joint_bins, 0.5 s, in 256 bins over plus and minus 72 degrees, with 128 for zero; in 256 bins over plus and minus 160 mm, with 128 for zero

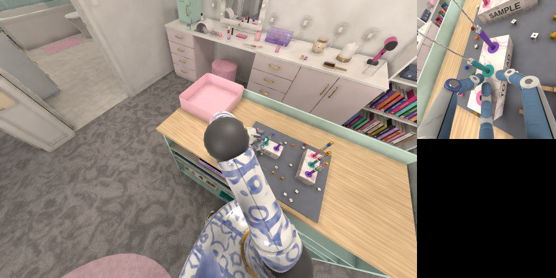R joints -72 48 -33 106 -41 47 -71, 503 181 82, 52 -61 -60, -63 21 -75, 18, tips 0 -13 147, 24 13 146, -8 4 147. Torso joints 503. Base. Camera -1 191 715, 47 31 -83, 55 -83 0

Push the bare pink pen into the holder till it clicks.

140 104 135 147 139 103 128 37 128 127 128 128 128 128 127 129 128 128 128 128 128
